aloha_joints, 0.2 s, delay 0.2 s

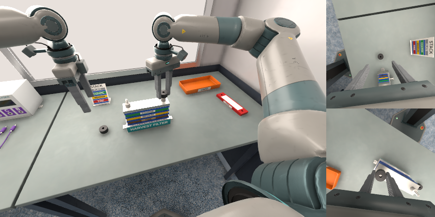R joints 109 47 -95 112 -75 93 -126, 545 -244 173, 0 0 -100, -18 98 0, 39. L joints 112 21 -99 93 110 -88 -31, 604 57 196, 0 0 -100, 98 -19 0, 84. Torso joints 589. Base. Head -26 43. Camera 130 -38 519, 65 -32 -69, -44 -90 0
[1.955, 0.368, -1.724, 1.615, 1.924, -1.543, -0.550, 0.65, 1.908, 0.825, -1.662, 1.954, -1.303, 1.630, -2.193, 0.30, 0.589, 0.000, 0.000, 0.000, -0.457, 0.752]

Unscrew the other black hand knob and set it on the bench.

[1.954, 0.368, -1.724, 1.615, 1.924, -1.543, -0.549, 0.65, 1.873, 0.827, -1.613, 1.951, -1.315, 1.661, -2.624, 0.23, 0.589, 0.000, 0.000, 0.000, -0.456, 0.752]
